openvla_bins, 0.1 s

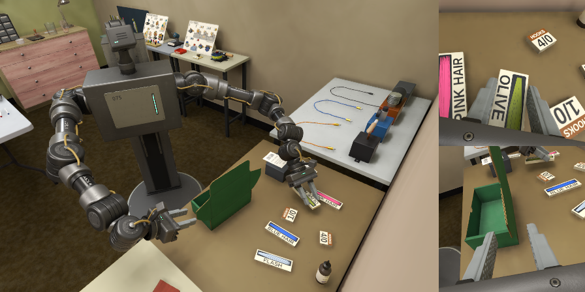R -101 230 833, 70 -2 71, 64 45 -62, 40. L 364 212 1018, 37 92 -15, -90 31 -31, 38. Base. Camera 867, -5 -78 -62

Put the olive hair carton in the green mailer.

128 128 128 128 128 128 92 121 115 121 132 134 134 78 128 128 128
